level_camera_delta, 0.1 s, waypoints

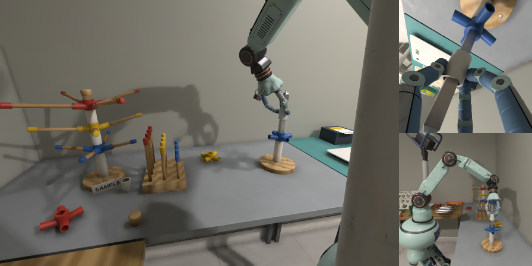R 329 151 723, 54 84 5, -16 4 99, 20, tips 0 -37 153, 8 4 147, -7 3 147. Base. Camera 401, -1 33 95, 100 2 0

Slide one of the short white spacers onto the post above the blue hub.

R500524499501500500485t500514497i494490495m506491495 B500500500
